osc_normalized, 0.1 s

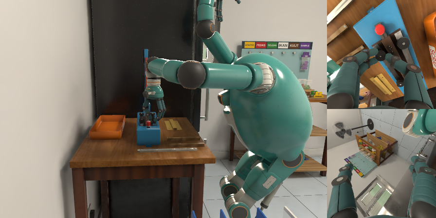R 120 -243 624, -49 -50 -71, 70 26 -66, 126, tips 0 -75 146, 12 74 147, -12 74 147. L 498 166 100, 0 0 -100, 90 -43 0, 15, tips 0 17 145, 12 -15 146, -12 -15 146. Base. Camera 386 1253 381, 6 -97 -21, -100 -7 1

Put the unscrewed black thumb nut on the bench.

[0.000, 0.000, 0.000, 0.000, 0.000, 0.000, -1.00, 0.000, 0.000, 0.000, 0.000, 0.000, 0.000, 0.000, 0.000, 0.000, 0.001, 0.004, 0.002, -0.001, 0.000, 0.341, 1.00, 0.000, 0.000, 0.000, 0.000, 0.000, 0.000, 0.000, 0.000, 0.000, 0.000, 0.000, 0.000]
